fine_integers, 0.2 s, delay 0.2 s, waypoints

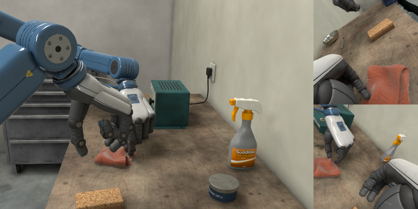R 650 -197 160, -10 11 -99, 81 59 -1, 50, tips 22 30 176, 34 102 178, 9 102 178, -14 57 93, -30 55 85. L 706 78 21, 1 -2 -100, -37 93 -2, 10, tips 22 -44 176, 23 -88 177, 9 -62 95, -14 -59 85, -31 -57 77. Camera 762 -856 469, 3 95 -30, 100 -2 4
64999,-19724,15988,-13627,-26809,-767,5042,2161,3040,17642,3394,10216,17809,874,10208,17807,-1375,5691,9342,-3037,5528,8485,70606,7841,2145,-5927,30825,-280,960,2230,-4422,17579,2254,-8812,17677,946,-6213,9527,-1405,-5926,8463,-3066,-5708,7677

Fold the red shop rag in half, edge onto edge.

64974,-19739,15986,-13647,-26894,-722,5087,2150,3036,17641,3398,10221,17807,872,10167,17810,-1381,5685,9345,-3009,5531,8489,71286,7872,1811,-2911,31275,-312,1226,2129,-4362,17584,2200,-9007,17726,892,-6188,10139,-1398,-5781,9023,-2952,-5640,8087
